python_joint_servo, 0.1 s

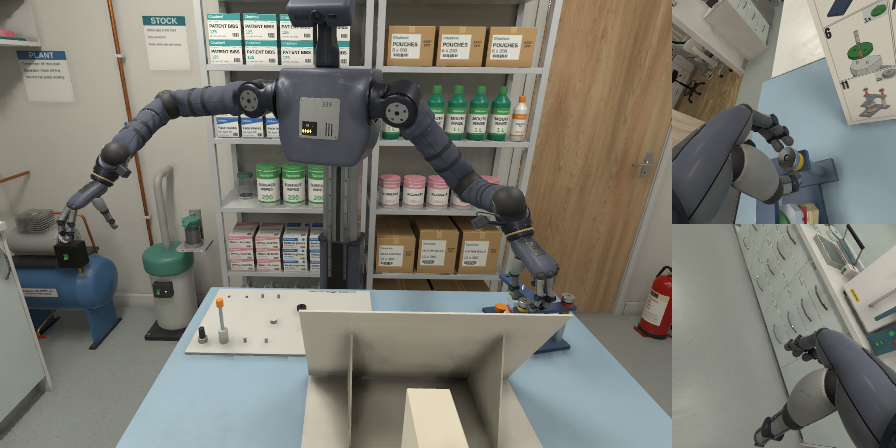R joints -4 86 -17 101 -131 43 -123, 474 -541 185, 0 0 -100, 91 -42 0, 96, tips 15 -12 123, 21 106 124, 4 106 125, -13 107 122, -28 104 102. L joints -23 37 34 108 25 -71 33, 361 584 139, 0 -1 -100, -70 -71 1, 33, tips 15 -23 124, 24 -70 126, 7 -71 125, -10 -41 66, -21 -39 59. Torso joints 921. Base. Camera 1217 436 615, -88 -30 -37, -33 94 1
right.servo_j([-0.075, 1.502, -0.305, 1.757, -2.286, 0.757, -2.155])
right.gripper.move(0.096)
right.move_thumb(0.015, -0.012, 0.123)
right.move_index(0.021, 0.106, 0.124)
right.move_middle(0.004, 0.106, 0.125)
right.move_ring(-0.013, 0.107, 0.122)
right.move_little(-0.028, 0.104, 0.102)
left.servo_j([-0.404, 0.652, 0.600, 1.891, 0.444, -1.243, 0.572])
left.gripper.move(0.033)
left.move_thumb(0.015, -0.023, 0.124)
left.move_index(0.024, -0.070, 0.126)
left.move_middle(0.007, -0.071, 0.125)
left.move_ring(-0.010, -0.041, 0.066)
left.move_little(-0.021, -0.039, 0.059)
torso.move(0.921)
base.move(0.000, 0.000, 0.000)

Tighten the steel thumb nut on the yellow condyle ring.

right.servo_j([-0.074, 1.501, -0.305, 1.757, -2.285, 0.759, -2.156])
left.servo_j([-0.210, 0.563, 0.499, 1.887, 0.090, -1.545, 0.958])
left.move_thumb(0.015, -0.022, 0.124)
left.move_middle(0.007, -0.070, 0.125)
left.move_ring(-0.010, -0.040, 0.066)
left.move_little(-0.021, -0.039, 0.060)
base.move(0.000, 0.000, -0.001)
